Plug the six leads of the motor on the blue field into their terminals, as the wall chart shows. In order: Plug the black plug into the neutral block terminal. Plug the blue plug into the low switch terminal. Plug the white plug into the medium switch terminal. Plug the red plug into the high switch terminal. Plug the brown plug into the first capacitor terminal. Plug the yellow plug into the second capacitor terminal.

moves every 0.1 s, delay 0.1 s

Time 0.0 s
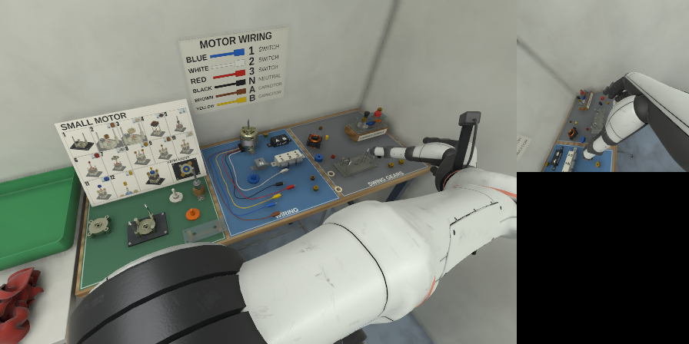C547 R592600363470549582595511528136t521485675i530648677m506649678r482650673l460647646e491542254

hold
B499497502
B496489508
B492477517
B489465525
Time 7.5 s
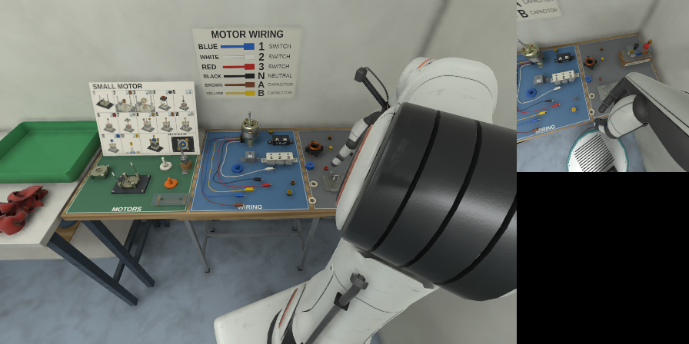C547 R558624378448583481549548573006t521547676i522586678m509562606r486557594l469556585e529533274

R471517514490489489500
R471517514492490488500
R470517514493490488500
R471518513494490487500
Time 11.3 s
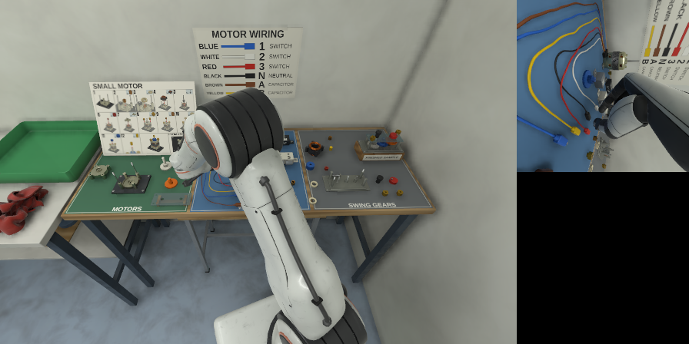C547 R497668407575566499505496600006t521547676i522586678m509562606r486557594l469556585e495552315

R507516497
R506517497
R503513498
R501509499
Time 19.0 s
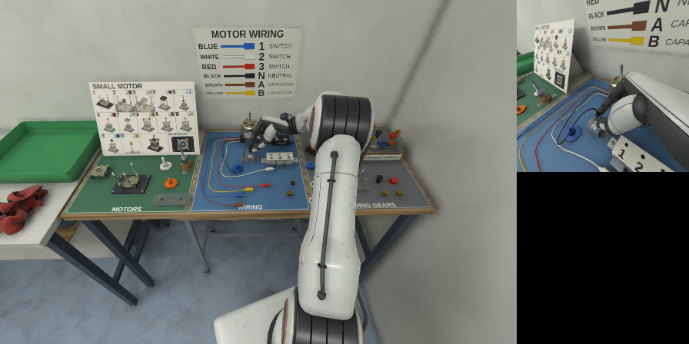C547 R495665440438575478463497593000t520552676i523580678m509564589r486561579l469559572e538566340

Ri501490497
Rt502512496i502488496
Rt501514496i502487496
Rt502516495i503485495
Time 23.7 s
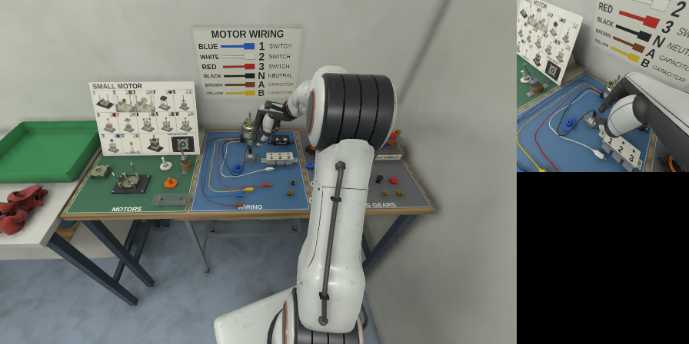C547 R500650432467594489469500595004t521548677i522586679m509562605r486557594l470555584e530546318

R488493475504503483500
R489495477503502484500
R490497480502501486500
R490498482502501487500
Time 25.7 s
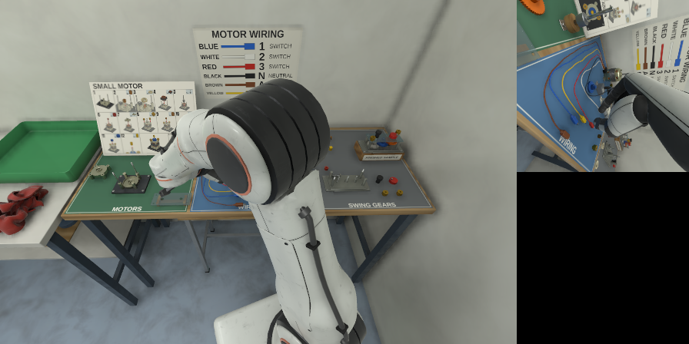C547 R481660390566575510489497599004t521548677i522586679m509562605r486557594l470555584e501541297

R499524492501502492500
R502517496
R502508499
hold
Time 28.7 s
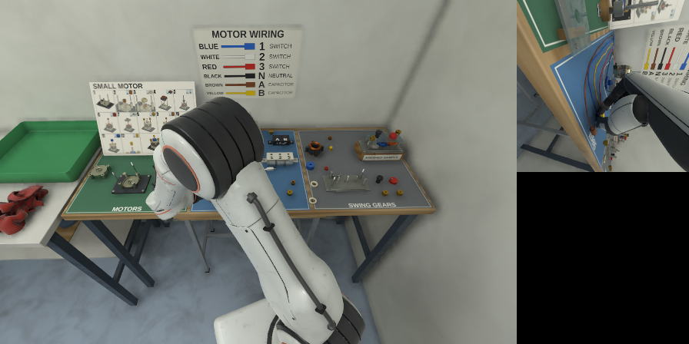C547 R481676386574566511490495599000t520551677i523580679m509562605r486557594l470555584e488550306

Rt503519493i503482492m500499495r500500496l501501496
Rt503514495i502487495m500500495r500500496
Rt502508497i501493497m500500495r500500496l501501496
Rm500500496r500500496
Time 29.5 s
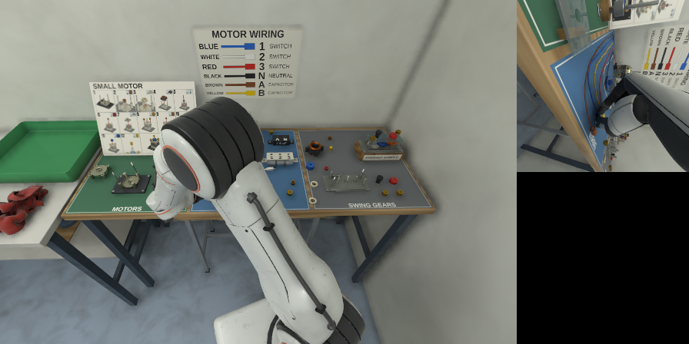C547 R481676386574566511490495599000t520551676i523580678m509562594r486558584l470558576e488550306

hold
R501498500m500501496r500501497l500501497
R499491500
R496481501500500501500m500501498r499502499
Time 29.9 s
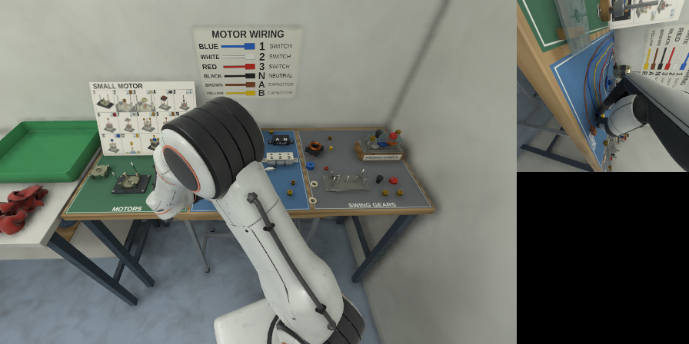C547 R481676386575566511490495599000t520551676i523580678m509563590r486558581l469559573e488550306

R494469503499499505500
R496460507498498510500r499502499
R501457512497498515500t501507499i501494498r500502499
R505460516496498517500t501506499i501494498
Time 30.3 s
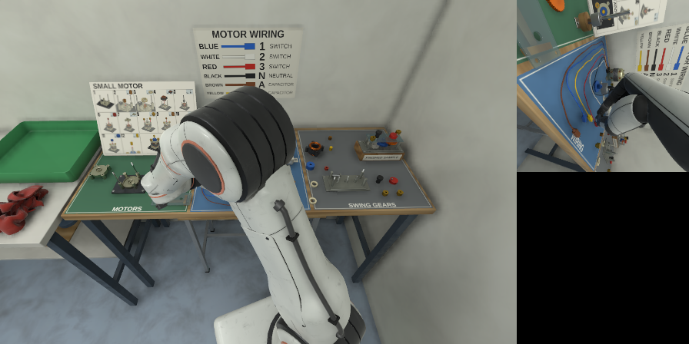C547 R479661390565575511489496599000t521557675i524575677m509564589r486561580l469559572e500541297

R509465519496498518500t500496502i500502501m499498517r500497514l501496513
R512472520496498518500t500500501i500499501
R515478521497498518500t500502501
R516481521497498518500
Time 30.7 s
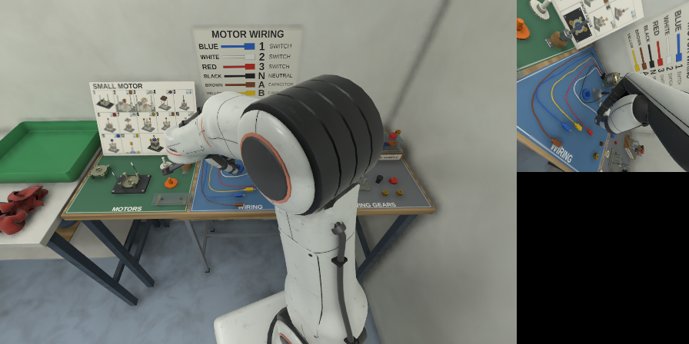C547 R481650397545589507486499599000t521556676i523575678m508561605r486557592l470555584e512536291

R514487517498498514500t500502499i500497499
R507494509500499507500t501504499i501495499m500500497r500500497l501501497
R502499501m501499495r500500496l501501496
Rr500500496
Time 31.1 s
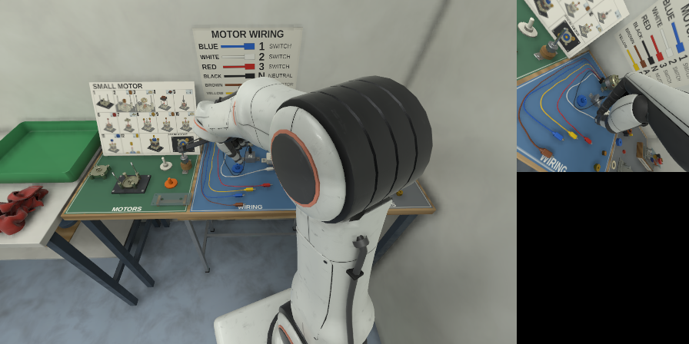C547 R484646403530595506484499599000t521557677i524574679m508562604r486558592l470556583e518535288

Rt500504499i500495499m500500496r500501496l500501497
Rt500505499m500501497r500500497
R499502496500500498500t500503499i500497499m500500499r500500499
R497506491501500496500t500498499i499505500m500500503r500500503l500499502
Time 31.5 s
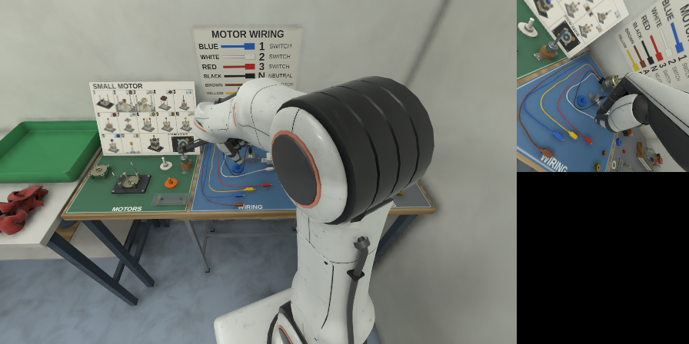C547 R484646403530595506485499599000t521556677i524573678m509562599r486558587l470557579e519535287

R494512485502500492500t500493499i499512500m500500506r500501504l501498504
R493516481503501488500t500493500i498517502m500501506r500500503l501498504
R491519480503501485500t500494500i499511500r500500503l500500503
R491521480504501483500i499503499m500500501
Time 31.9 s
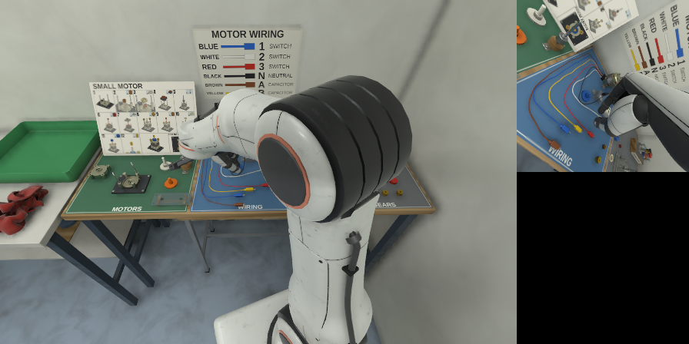C547 R482652395546589509485497599005t521548677i522587680m509562606r486558592l470555584e513536290

R492524481504500482500t500499500r500499502
R493525483504500483500
R495527486503501484500l501500500
R497528489503501486500
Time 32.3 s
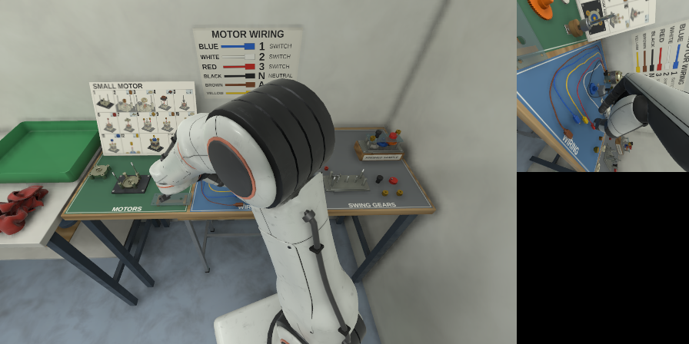C547 R480661389564575514485495599005t521547677i522585678m509562606r486557594l469556585e504539295

R500525492502500489500
R502519496501500494500
R502510499
Rt500501500
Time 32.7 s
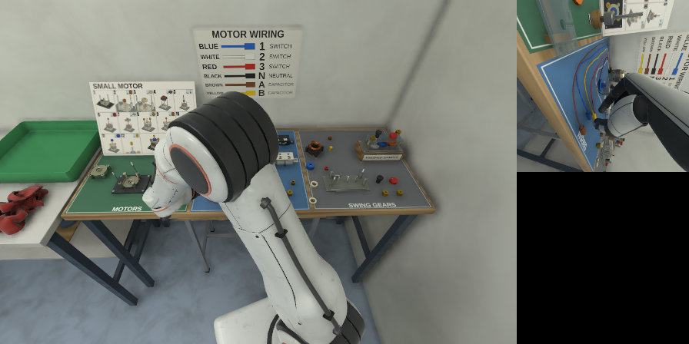C547 R480670386574565515485494599005t521547677i522585678m509562606r486557594l470556585e492546302

hold
R502499499
hold
hold
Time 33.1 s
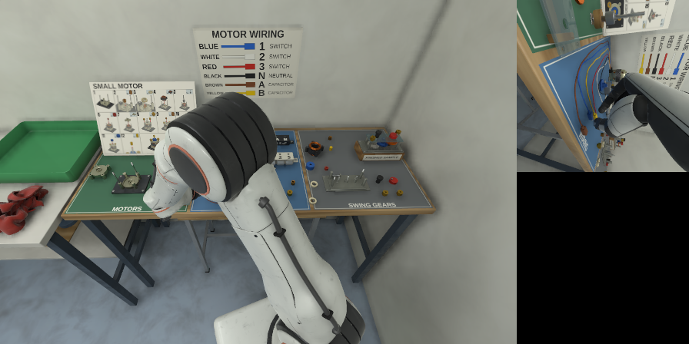C547 R480670386574566515485494599004t521548677i522585678m509562606r486557594l470556585e491547302

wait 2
R502504500500500499500
R503508500
R503511500
R502511500
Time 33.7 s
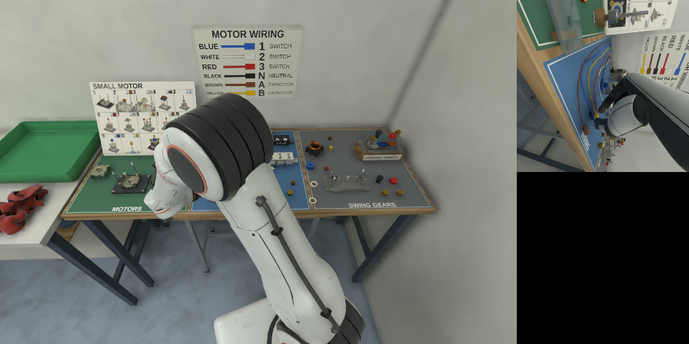C547 R481672386574565515485495599004t521548677i522585678m509562606r486557594l470556585e490548303

R501509499
R501506499
R501503499
hold
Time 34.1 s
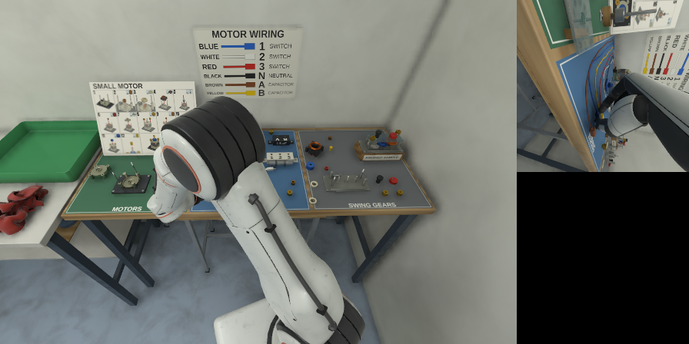C547 R481677387575565515485495599004t520548677i522585678m509562606r486557594l470556585e488550305

Rt503499500
Rt502505500i500496500
hold
Rt502505500i500496500
Ri501494500
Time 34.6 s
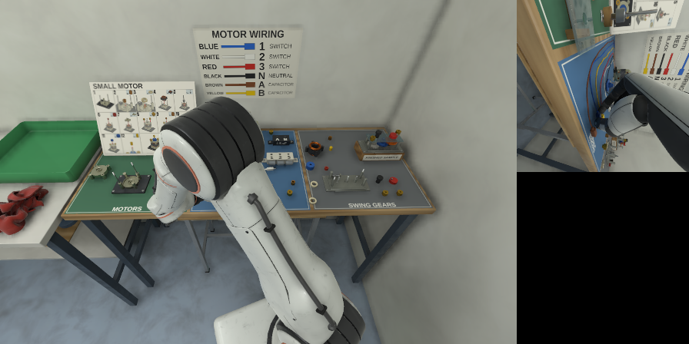C547 R481677387575565515485495599001t519550677i522583678m509562606r486557594l470556585e488550305

Rt503505499i501495499m500500499
Rt503512496i502489496m500500496r500501496l500501497
Rt503519494i503483493m500499495r500500496l501500496
Rt503519494i503482493m500500495r500500496l501501496
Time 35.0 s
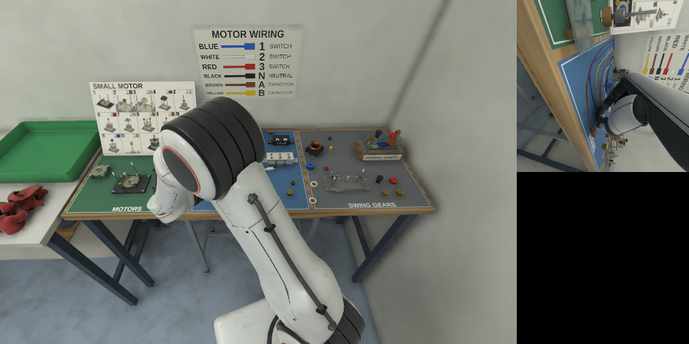C547 R481677387574565515485495599000t520552677i523581679m509562604r486557593l470556584e488550305

Rt503519494i503481493m500500495r500500496l501501496
Rm500500496r500500496
R502500499499501500500m500500496r500501496l500501497
Rm500500496r500501496l500501497
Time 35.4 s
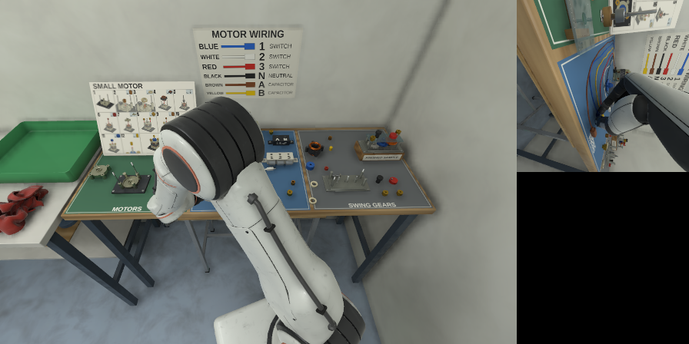C547 R481677387574565515485494599000t519553676i523580678m509562598r486557587l470557578e488550305

hold
Rm500500496r499501496l500501497
hold
R500496499m500501496r500501497l500501497
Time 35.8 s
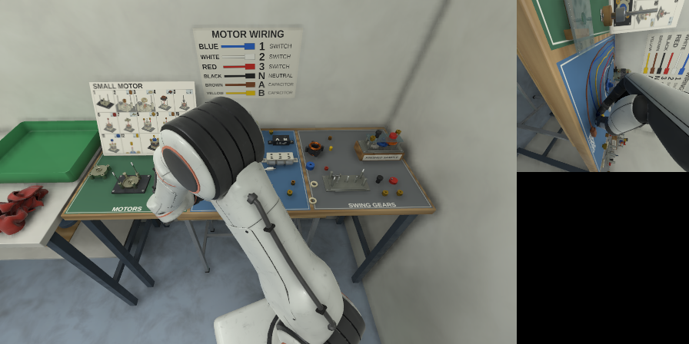C547 R481677387575565514485495599000t519553676i523580678m509562593r486558583l470558575e488550305

R498487499r500502498
R495474502499499503500t503513496i502487496m500502498
R495463505498499509500t502508498i501492498r499502499
R499458509497499513500t503509497i502491497
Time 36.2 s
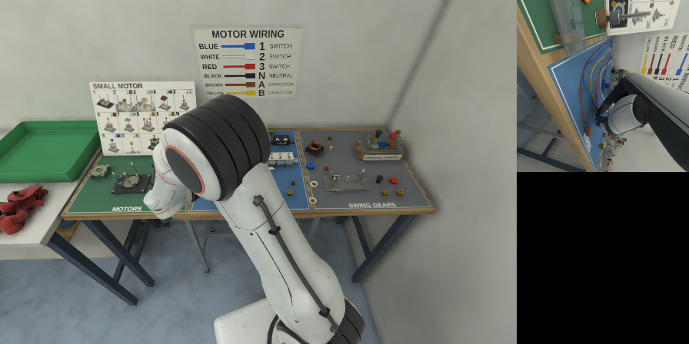C547 R479671387574566514485495599000t520553676i523580678m509564589r486560580l469559572e491547302

R503459513496499516500t502511497i502488496
R507463517496499518500t502513496i502486495
R511469520496498518500t502516495i502485495
R514474521496498518500t503518494i503484494
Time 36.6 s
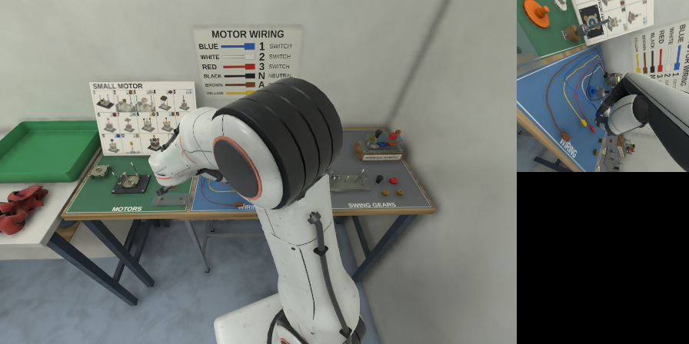C547 R479654393554584511484498599000t520552677i523580678m510565589r485561579l469559572e511537291

R516479522497498518500t503519493i503482493
R518483522497498518500
R519487521496498517500
R517490520497499515500t504519494
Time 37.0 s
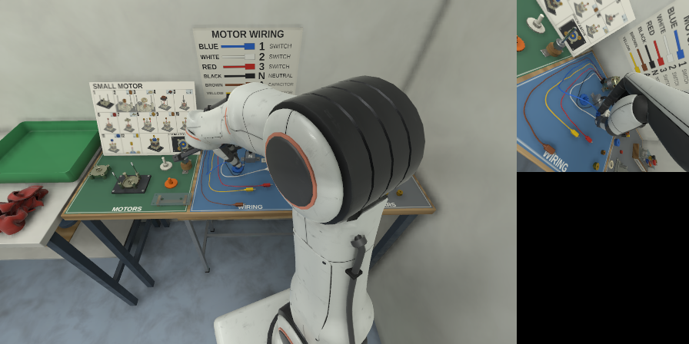C547 R483647402532594507481499598000t519553676i523580678m510565589r485561579l469559572e518535287

R516492519498499514500
R515495516498499512500
R514497513498499511500
R512498512498499510500
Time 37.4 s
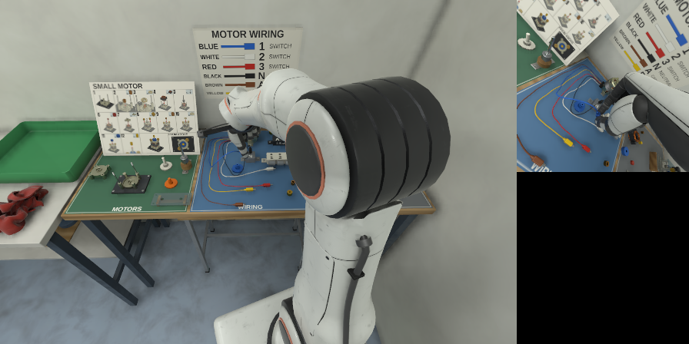C547 R489644410512599503479499598000t519553676i523580678m510565589r485561579l469559572e522535288

R512499512498500510500
R513499513498499510500
R513500512499499510500
R515501514498499511500
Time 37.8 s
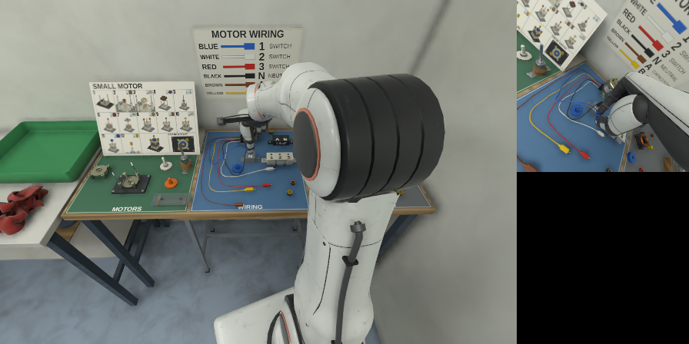C547 R493643415498600500478500598000t519553676i523580678m510565589r485561579l469559572e524535293

R516502515497499512500
R519504518497499514500
R522506521497499517500
R524510522497498518500
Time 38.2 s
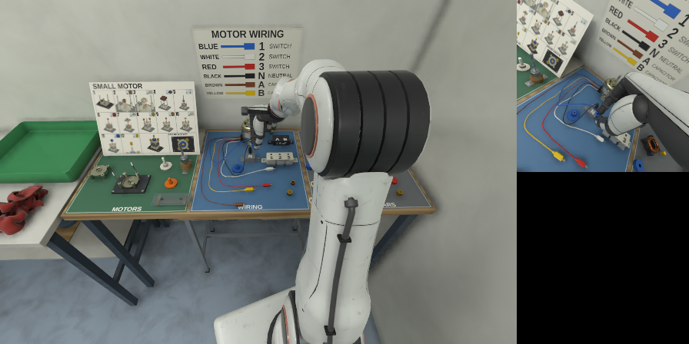C547 R500645424477597495477500597000t519553676i523580678m510565589r485561579l469559572e528540305

R525512522497498518500
R526516521497499518500
R527521519497499518500
R525526516497499518500
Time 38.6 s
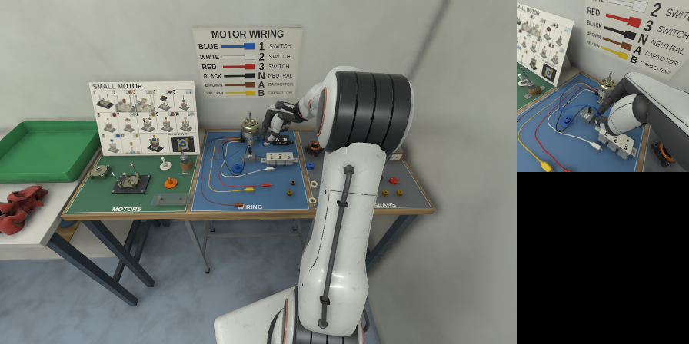C547 R510650433453587489474498597000t519553676i523580678m510565589r485561579l469559572e538550323

R521528512497499516500
R516525506498499511500
R510519502499500505500
R505511500
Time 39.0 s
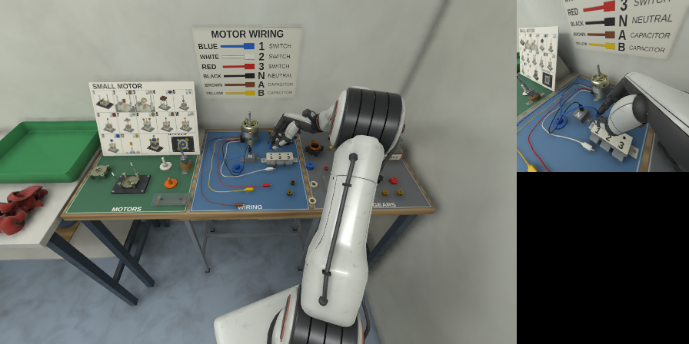C547 R517660438437576484472497596000t519553676i523580678m510565589r485561579l469559572e545561333

hold
Rt503513496i502488496
Rt503509498i501493498
hold
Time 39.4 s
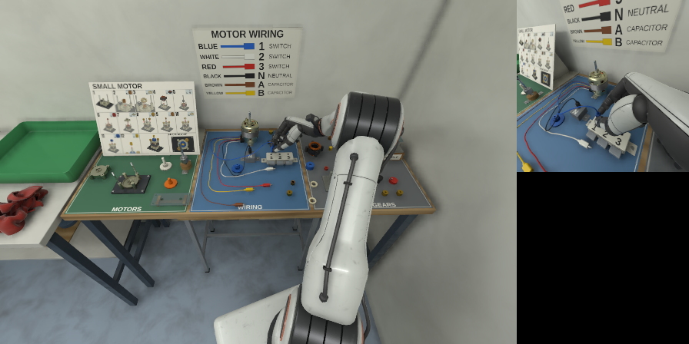C547 R518663438437576484473497596000t520553676i523580678m510565589r485561579l469559572e546563335

hold
hold
R499499498
R498499498
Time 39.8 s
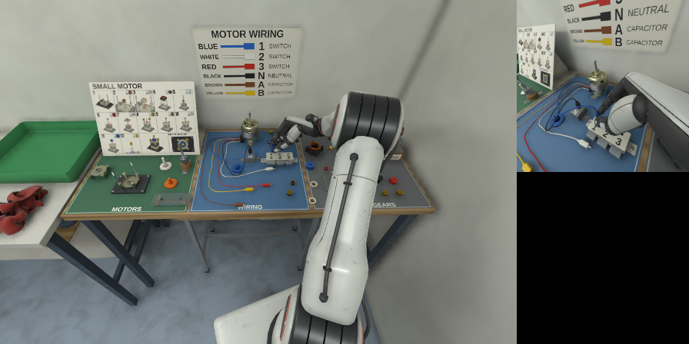C547 R518663438437576484473497596000t520552677i523581678m510565589r485561579l469559572e546563335

hold
hold
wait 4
R499500500
R498501500
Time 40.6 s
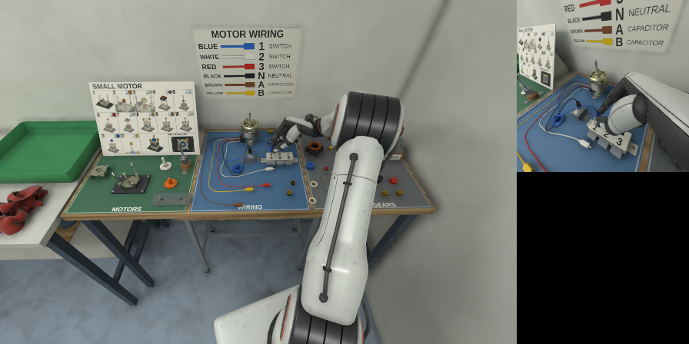C547 R518663438437576484473497596000t520552677i523581678m510565589r485561579l469559572e546562335

R499502500
R500503499
R500504499
R499505499
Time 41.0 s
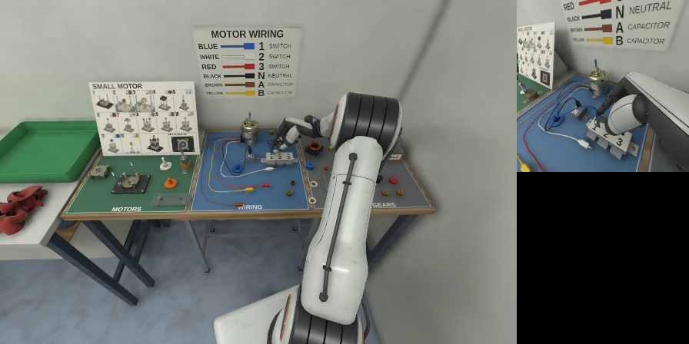C547 R518665438437576484473497596000t520552677i523581678m510565589r485561579l469559572e546563335

hold
R500502498t501510497i502490497
R500501498t501512496i502488496
Rt501514495i502487495
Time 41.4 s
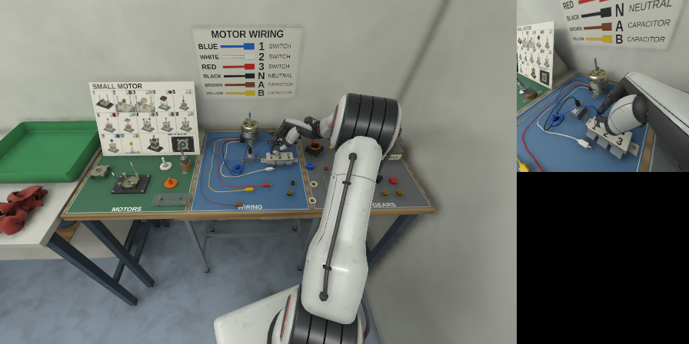C547 R518666438437576485473497596000t521552677i523581678m510565589r485561579l469559572e546564336

Rt501515495i502485494
Rt502517495i503483494
R499501498t503523492i504478492m500499500l500500501
R499503498t504534486i506468485m500499501r500500501
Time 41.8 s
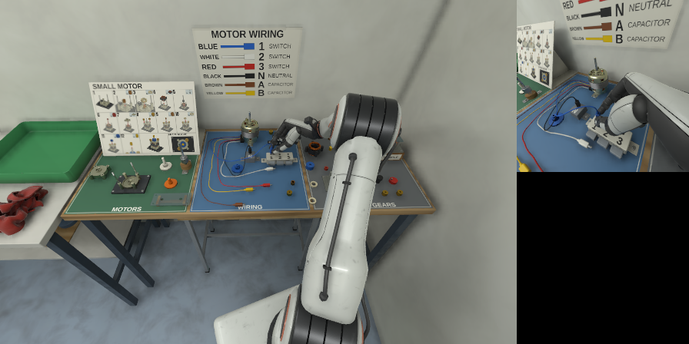C547 R518666438437576485473497596000t520553676i523580678m510565589r485561579l469559572e546564336

R498506498t504536485i506465484m500499500
R498509498i506465483r500501500l501500500
R497511497t505536484
R497513497
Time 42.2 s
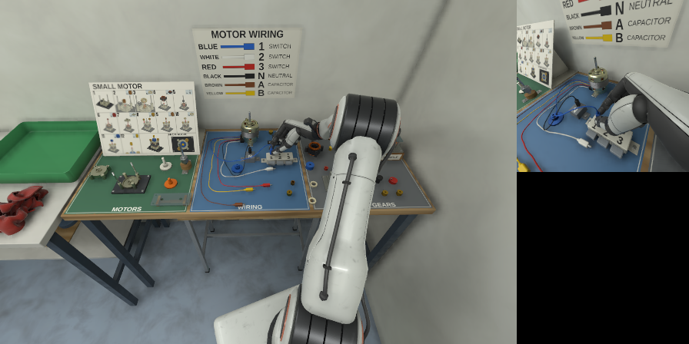C547 R517667438436576485473497596000t520553676i523579678m510563589r486561580l469560573e546564336

R497512497
R496512497
R496511497
R497507497
R498503498
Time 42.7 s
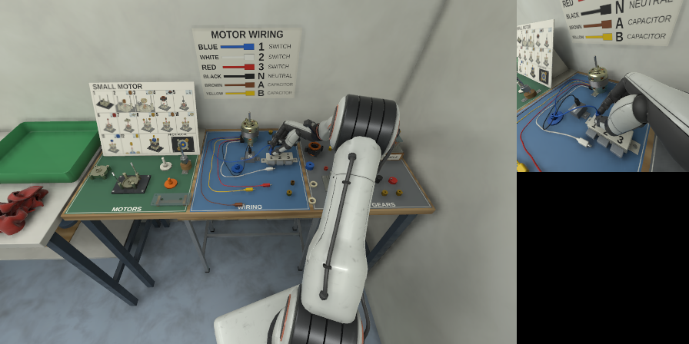C547 R517668439436576485473496596000t521554676i523580678m510563589r486561580l469560573e546565337

R499501498
R499499498
R499498498
hold
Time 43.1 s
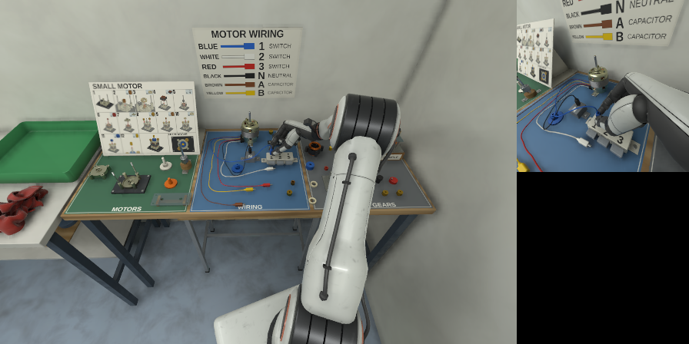C547 R517667438437576485473497596000t520554676i523580678m510563589r486561580l469560573e546564336

R500498499
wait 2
Rt503519494i503482493
Rt501500500i500499500
Rt500499500i500501500
Rt500499500i500501500
